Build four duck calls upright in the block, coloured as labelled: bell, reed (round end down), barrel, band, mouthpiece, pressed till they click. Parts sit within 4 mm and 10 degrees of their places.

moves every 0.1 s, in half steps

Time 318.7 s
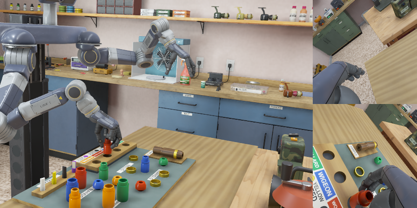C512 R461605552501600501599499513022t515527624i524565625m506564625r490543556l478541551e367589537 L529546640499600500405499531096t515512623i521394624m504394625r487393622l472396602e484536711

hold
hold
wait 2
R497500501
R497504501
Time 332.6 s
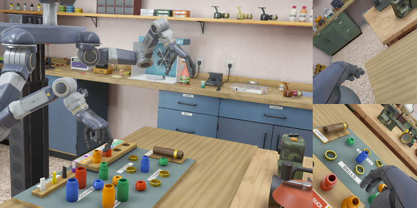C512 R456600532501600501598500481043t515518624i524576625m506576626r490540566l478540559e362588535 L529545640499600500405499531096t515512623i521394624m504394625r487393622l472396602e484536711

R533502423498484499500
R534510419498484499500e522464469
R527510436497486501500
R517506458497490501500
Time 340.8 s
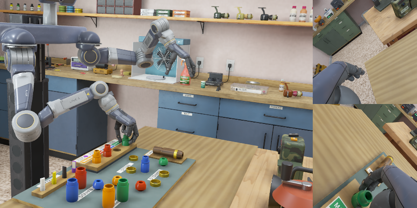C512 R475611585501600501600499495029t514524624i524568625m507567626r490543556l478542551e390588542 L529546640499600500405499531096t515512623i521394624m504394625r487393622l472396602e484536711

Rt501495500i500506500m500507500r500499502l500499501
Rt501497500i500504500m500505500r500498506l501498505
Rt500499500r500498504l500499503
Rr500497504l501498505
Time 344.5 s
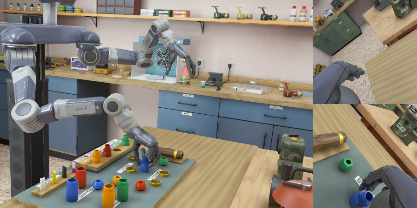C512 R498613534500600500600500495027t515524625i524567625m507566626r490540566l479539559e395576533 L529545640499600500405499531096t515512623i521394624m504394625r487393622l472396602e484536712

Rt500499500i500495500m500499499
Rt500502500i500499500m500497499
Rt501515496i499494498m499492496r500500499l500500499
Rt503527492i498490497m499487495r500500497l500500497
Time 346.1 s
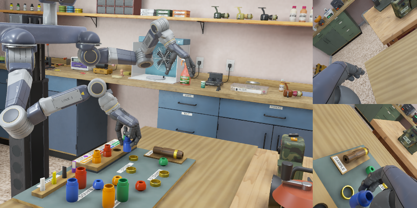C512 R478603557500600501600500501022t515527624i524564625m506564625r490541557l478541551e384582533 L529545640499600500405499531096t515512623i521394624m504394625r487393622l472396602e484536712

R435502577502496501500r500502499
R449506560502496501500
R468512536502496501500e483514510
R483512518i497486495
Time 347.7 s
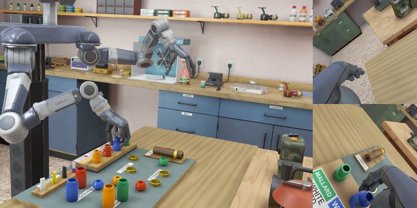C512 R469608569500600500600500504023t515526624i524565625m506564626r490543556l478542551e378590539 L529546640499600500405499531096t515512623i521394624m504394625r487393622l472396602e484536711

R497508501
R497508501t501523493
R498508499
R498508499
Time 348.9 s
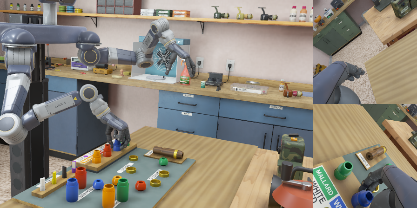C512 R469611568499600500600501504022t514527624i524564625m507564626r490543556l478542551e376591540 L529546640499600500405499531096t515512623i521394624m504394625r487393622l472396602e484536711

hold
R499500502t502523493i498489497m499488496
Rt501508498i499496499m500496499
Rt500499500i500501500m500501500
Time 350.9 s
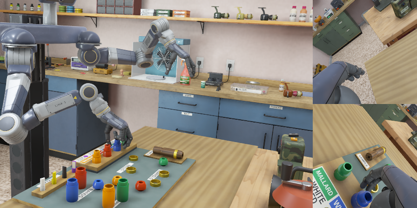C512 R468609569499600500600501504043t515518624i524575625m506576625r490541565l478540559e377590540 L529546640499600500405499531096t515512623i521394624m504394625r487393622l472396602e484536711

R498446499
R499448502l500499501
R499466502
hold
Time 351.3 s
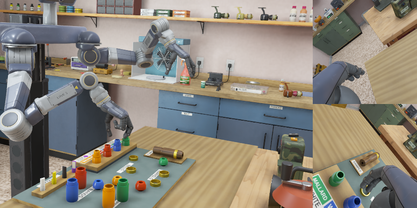C512 R469599569500600500600500504043t515518624i524575625m506576625r490540566l478539560e382586536 L529546640499600500405499531096t515512623i521394624m504394625r487393622l472396602e484536711

hold
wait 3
Rt500497501i499505501m500496498
Rt500488502i497515502m499480487
Rt500478500i494523500m499473471
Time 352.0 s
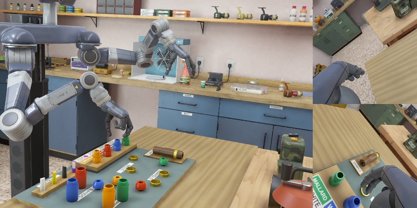C512 R469599569500600500600500504046t515514625i523581627m506569622r490540566l478539560e382586536 L529546640499600500405499531096t515512623i521394624m504394625r487393622l472396602e484536711

Rt500476498i494521498m500474456
Rt500481497i494516497m501488466
Rm501496480
Rm500499492
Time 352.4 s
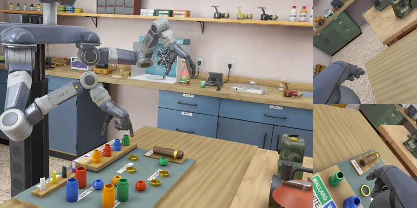C512 R469599569500600500600500504071t515489623i516605624m506544578r490540566l478539560e382586536 L529546640499600500405499531096t515512623i521394624m504394625r487393622l472396602e484536711

hold
hold
hold
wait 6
R497500501500502500500t500501500i500498501
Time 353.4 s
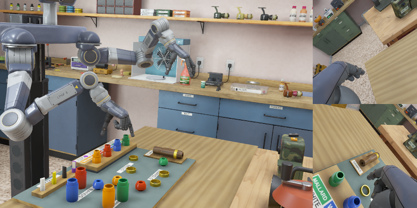C512 R469599569500600500600500504072t515488623i515606624m506543574r490540566l478539560e382586536 L529546640499600500405499531096t515512623i521394624m504394625r487393622l472396602e484536711

R496500495500516500500t500509502i500485502
R492498490500530500500t500514502i500482502
R486498481500534500500t500515501e496504502
R480500472498536499500t500511500i500490500
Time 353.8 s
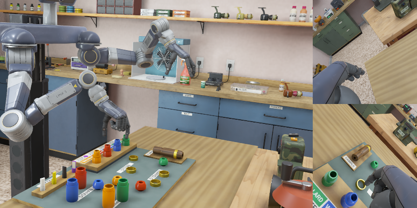C512 R467599565500600500598500482048t515503625i515588626m506543574r490540566l478539560e382587537 L529546640499600500405499531096t515512623i521394624m504394625r487393622l472396602e484536711

R477502460498536499500t500509500i500489500
R473502455500536500500t500511500i500490500
R471502451500536500500t500511500i500489500
R470500448500536500500t500509500i500488500
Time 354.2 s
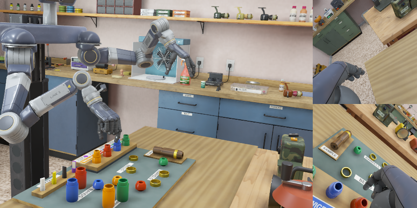C512 R461600555500600500590500456029t515515625i515575626m506543574r490540566l478539560e377590539 L529545640499600500405499531096t515512623i521394624m504394625r487393622l472396602e484536711

R470500448500536500500t500509500i500494500e483504500
R471502451500536500500t500509500i500493500e486502500
R471502451499536502500t500503499i500497499e486504503
R471502451499536502500t501507498i501488497m500500499r500500499l501501499e489504505
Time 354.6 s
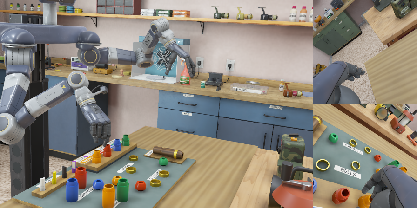C512 R455600544500600500574500433017t515523624i516567625m506543574r490540566l478539560e373591540 L529545640499600500405499531096t515512623i521394624m504394625r487393622l472396602e484536711

R472502449500536500500t500503500i500499500m500501500r500500501l501500500e491504503
R472502449500536500500t500507499i500494499r500501500l500500499e492502502
R469500450499536502500t501517496i502486495m500500498r500501498l500500498e493500500
R469500450499536502500t499501500i499503500m500500501r499500500l500501500e494500501
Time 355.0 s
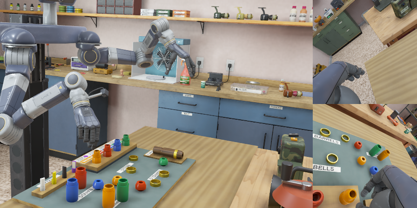C512 R449600533500600500553501415000t516535622i517555622m506544573r490541565l479539558e371592540 L529545640499600500405499531096t515512623i521394624m504394625r487393622l472396602e484536711

R471502451500536500500r500499501l500500501e496500499
R471502451498536499500
R472500449498536499500t500496501
R472500449500536500500
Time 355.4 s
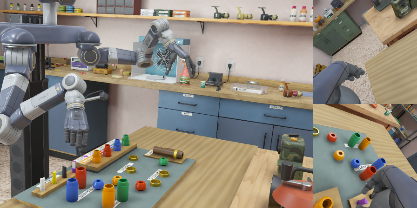C512 R443601522501600500528500404012t515528624i515566625m506544575r490540566l478539560e369592541 L529545640499600500405499531096t515512623i521394624m504394625r487393622l472396602e484536711

R471502451499536502500
R471502451499536502500
R471502451500536500500e502492489
R473504455500536500500e502492489
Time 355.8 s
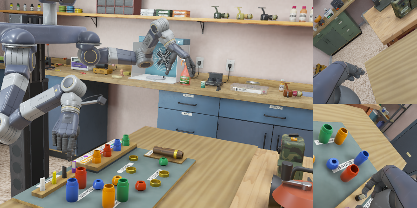C512 R437602511500600501500501400013t515527624i515566625m506544575r490540566l478539560e370592540 L529546640499600500405499531096t515512623i521394624m504394625r487393622l472396602e484536711

R476506461500536500500e509494494
R486506471498534499500e509486487
R496506485498532499500e490438437
R497508493500530500500e478394405
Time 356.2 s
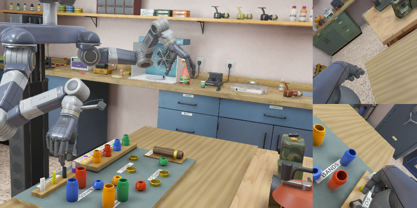C512 R435603506501600500478500402013t515527624i515566625m506544575r490540566l478539560e369585533 L529545640499600500405499531096t515512623i521394624m504394625r487393622l472396602e484536711

R487508494501524503500e482406427
R489502498502512501500e494454469
Re500488493
hold
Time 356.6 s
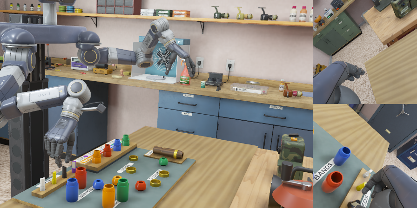C512 R433604505500600500467500406013t515527624i515566625m506544575r490540566l478539560e367573524 L529545640499600500405499531096t515512623i521394624m504394625r487393622l472396602e484536712

hold
hold
hold
R499500502
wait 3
R498512503500498500500
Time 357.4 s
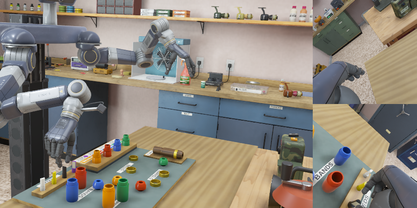C512 R434605505500600500468500405013t515527624i515566625m506544575r490540566l478539560e367573524 L529545640499600500405499531096t515512623i521394624m504394625r487393622l472396602e484536711

R498528506500494500500t500504500i500497500
R498534503498492499500t500505500
R499530502498492499500t500505500i500496500
R499518502t500504500i500496500
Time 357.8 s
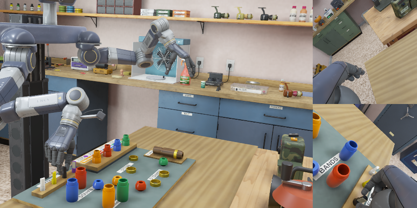C512 R434612505500600500473500404007t515532624i515563625m506544575r490540566l478539560e364576526 L529545640499600500405499531096t515512623i521394624m504394625r487393622l472396602e484536711

R499504502500498500500t500504500
Rt500504500i500496500
Rt500504500i500496500
R497500501t500504500i501496500
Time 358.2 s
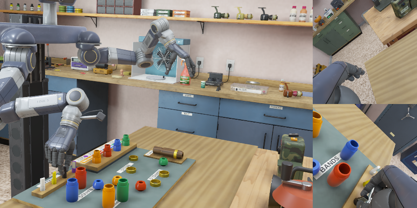C512 R434612505500600500473500404000t515536624i516558625m506544575r490540566l478539560e364577526 L529545640499600500405499531096t515512623i521394624m504394625r487393622l472396602e484536711

Rt500504500i501496500
Rt500504500i501496500
Rt500503499i500497499
Rt501508497i501492497m500500497r500501498l501500498
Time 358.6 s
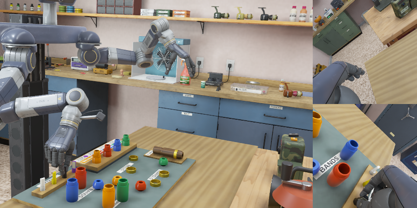C512 R434612505500600500473500404000t515538625i516557626m506544575r490540566l478539560e364577526 L529545640499600500405499531096t515512623i521394624m504394625r487393622l472396602e484536711

Rt501513495i502487495r500500497
Rt501514495i502487495m500500497r500500497l501500497
Rt501514495i502487495m500500497r500500497l501500497
R499494502m500500497r500500497
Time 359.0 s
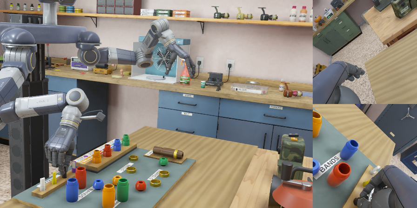C512 R433612505500600500473500404000t515539624i516556625m506544570r490540562l479539556e364577526 L529545640499600500405499531096t515512623i521394624m504394625r487393622l472396602e484536711

R499478502m500500497r500500497l500500498
R501458503500496500500m500500497r500500497l500500498e506478485
R506432512500484500500e508466478
R515414527500472500500m500500497r500501497l500501498e516460477
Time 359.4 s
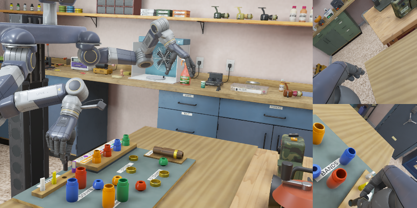C512 R435601507500600500481500402000t515539624i516556625m506544567r491540559l479539554e365572524 L529545639499600500405499531096t515512623i521394624m504394625r487393622l472396602e484536711

R528422551500466500500e527460478
R541442572500464500500m500500497l500501498e539454478
R550466586502466501500m500500497r499501498e551446479
R556486592502466501500e558438482
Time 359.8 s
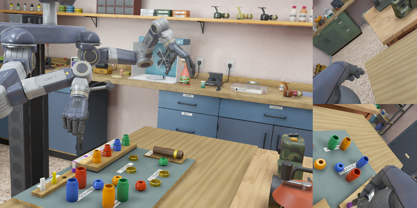C512 R445590523500600500507500400000t515539624i516556625m506544564r490541557l479540552e373562519 L529545640499600500405499531096t515512623i521394624m504394625r487393622l472396602e484536711

R556498595501466498500e561436489
R555504596501466498500m500501499r500502499l500501499e565430494
R554506595503466499500e571428503
R551508588503466499500e568444510
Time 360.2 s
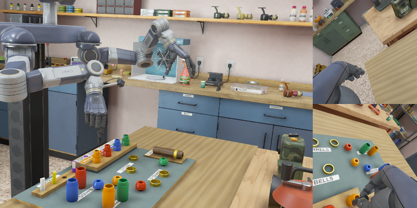C512 R457591544499600500533501406000t515539624i516556625m506545563r490543556l478541551e388547517 L529545640499600500405499531096t515512623i521394624m504394625r487393622l472396602e484535712

R538514565503470499500e547474513
R523518540500478500500
R509510518501488498500
hold
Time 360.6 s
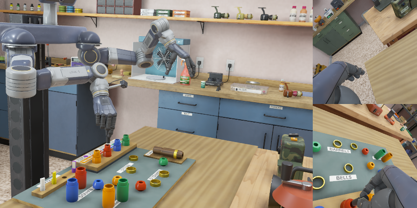C512 R462594552499600501546501411000t515539624i516556625m506545563r490543556l478541551e395544519 L529546640499600500405499531096t515512623i521394624m504394625r487393622l472396602e484536711

hold
R498500499500500500500
R497500501
R496500502
R494502501498500499500
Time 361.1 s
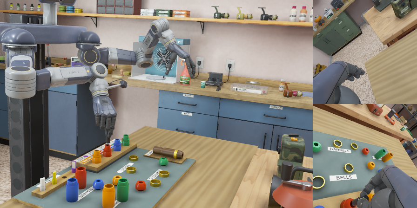C512 R462594552499600501546501411000t515539624i516556625m506545563r490543556l478541551e394544519 L529546640499600500405499531096t515512623i521394624m504394625r487393622l472396602e484536711

R494506501
R497508501
R499510502
R499510502
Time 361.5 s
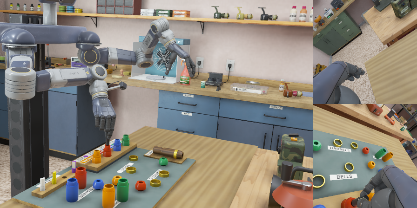C512 R461596552500600500546500411000t515539624i516556625m506545563r490543556l478541551e394545519 L529545640499600500405499531096t515512623i521394624m504394625r487393622l472396602e484536711

R497510501
R497510501
R498512499
R498512499
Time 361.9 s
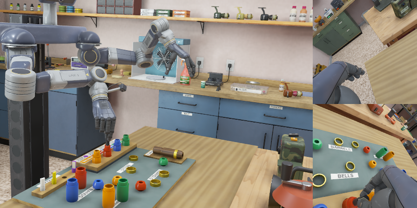C512 R461598552500600500546500411000t515539624i516556625m506545563r490543556l478541551e394547520 L529545640499600500405499531096t515512623i521394624m504394625r487393622l472396602e484536711

R497514501t503513495
R497514501
R498516499
R498516499
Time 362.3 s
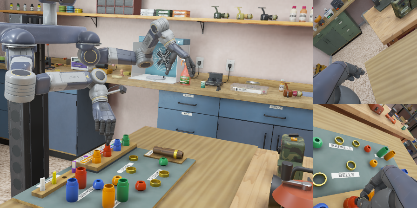C512 R461600552500600500546500411000t515539624i516556625m506545563r490543556l478541551e394548520 L529546640499600500405499531096t515512623i521394624m504394625r487393622l472396602e484536711

R497516501
R497518501
R498522499
R498526499t501513496
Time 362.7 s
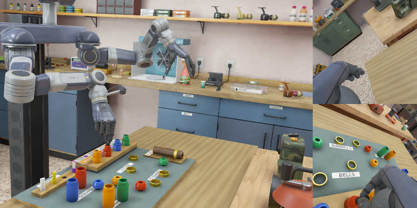C512 R462600552501600500546500411000t515540623i516556625m506545563r490543556l478541551e394548520 L528545640499600500405500531096t515512623i521394624m504394625r487393622l472396602e484536711

R497530498
R497534498
R497540498e502510504
R501502496500500500500
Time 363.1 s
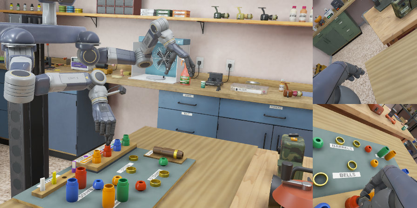C512 R462600552502600500546499411000t513541623i516557625m506545563r490543556l478541551e394548520 L528545640499600500405500531096t515512623i521394624m504394625r487393622l472396602e484536711

R499502494501500503500
hold
hold
hold
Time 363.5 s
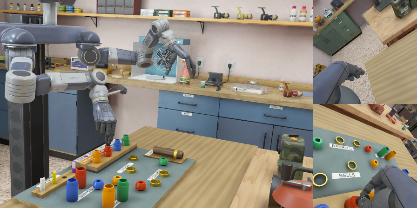C512 R462600552500600500546500411000t513541623i516557625m506545563r490543556l478541551e394548520 L529546640499600500405499531096t515512623i521394624m504394625r487393622l472396602e484536711

hold
R496496499t502509497i502489496 L498500499
R496490499t501503499i501496499
Rt500499500i500501500
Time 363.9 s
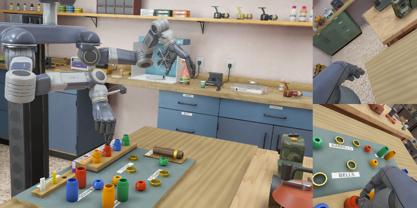C512 R462599552500600500546500411000t514540624i516557625m506545563r490543556l478541551e394548520 L529546640499600500405499531096t515512623i521394624m504394625r487393622l472396602e484536711

Rt500498500i500502500
Rt500497500i499503500
R497498501t500496500i499504500
Rt501493500i499505500m500499505r500498504l500500503
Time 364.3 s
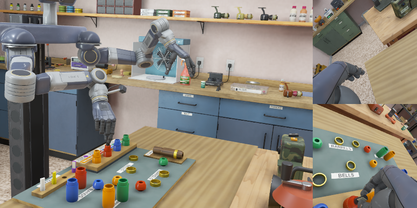C512 R461599552500600500546500411001t513537624i516561626m506545563r490543556l478541551e394547520 L529545640499600500405499531096t515512623i521394624m504394625r487393622l472396602e484536712

Rm500499504r500499504l500499503
Rt501495501i500502500m500499507r500498507l501498506
Rm500500503l500499503
R497496501t501496501i500502500m500498505r500500504
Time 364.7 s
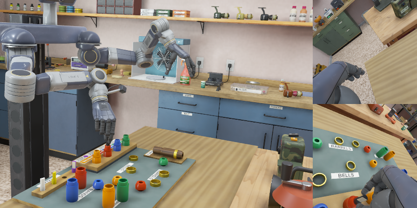C512 R461599552500600500546500411009t514530624i515564626m507544569r490541562l478540556e394547520 L529546640499600500405499531096t515512623i521394624m504394625r487393622l472396602e484536712

R497480501t501497500m500499504r500500502l500500502
R497464498500498500500r500500502
R492454487500488500500
R482456470500478500500m500501502r500500502l501500502
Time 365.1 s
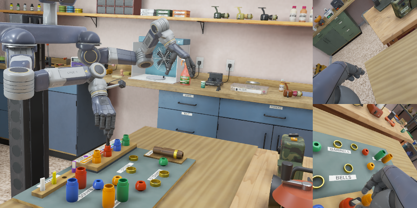C512 R461592551500600500549500413012t515528625i515566626m507543573r490541565l478540558e392545518 L529546640499600500405499531096t515512623i521394624m504394625r487393622l472396602e484536712

R465474442500470500500
R452494418500466500500e366490473
R446508405500464500500e349498486
R446516405500462500500e354506504
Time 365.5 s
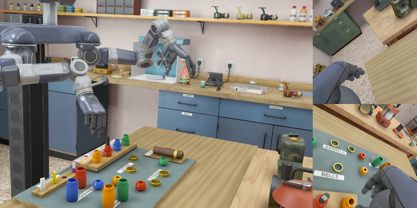C512 R452590534500600500569500428012t515528624i515566626m507544574r490541566l479540559e365542513 L529546640499600500405499531096t515512623i521394624m504394625r487393622l472396602e484536712

R447522408500462500500e364512518
R447524408500462500500e380508527
R447526408500462500500e402502530
R448526406498462499500
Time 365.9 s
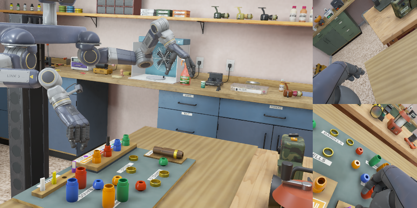C512 R441595514499600501587501450012t515528624i515566626m507544574r490541566l479540559e339544519 L529546640499600500405499531096t515512623i521394624m504394625r487393622l472396602e484536712

R449526409498460499500
R451526416498462499500
R464526436498468499500
R479524464500474500500
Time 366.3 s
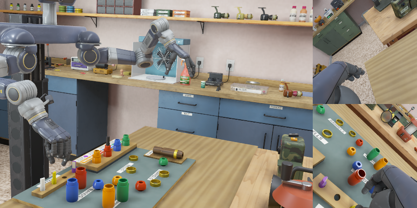C512 R431601496500600500597500475012t515528624i515566626m507544574r490541566l479540559e331548523 L529545639499600500405499531096t515512623i521394624m504394625r487393622l472396602e484536711

R490514486500484500500
hold
hold
hold
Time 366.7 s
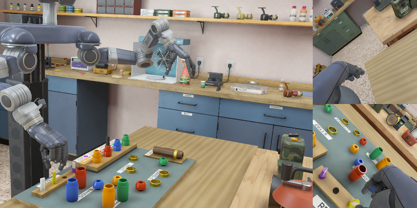C512 R430603494500600501598500481012t515528624i515566626m507544574r490541566l479540559e331550524 L529546639499600500405499531096t515512623i521394624m504394625r487393622l472396602e484536711

hold
R499516502e503504499
R499532502500498500500t500505500i500495500e508510498
R499536502i500494500
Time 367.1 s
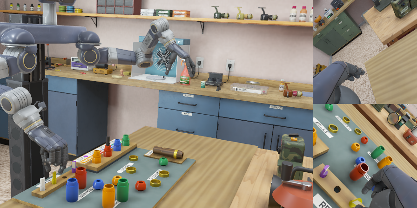C512 R430607494500600501598500482011t515528624i515566626m507544574r490541566l479540559e331551524 L529546640499600500405499531096t515512623i521394624m504394625r487393622l472396602e484536711

R500532500t500505500i500494500
R499520502t500505500i501494500
Rt500505500i501494500
Rt500505500i501494500
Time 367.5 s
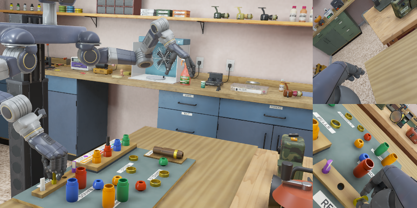C512 R430612494500600501598500482001t515535625i516558626m507544574r490541566l479540559e332554524 L529546639499600500405499531096t515512623i521394624m504394625r487393622l472396602e484536711

R499498502t500505500i501494500
Rt500502500i500496500
Rt500506498i501493497m500500499r500500499
Rt501511496i502488495m500500497r500500497l500500497
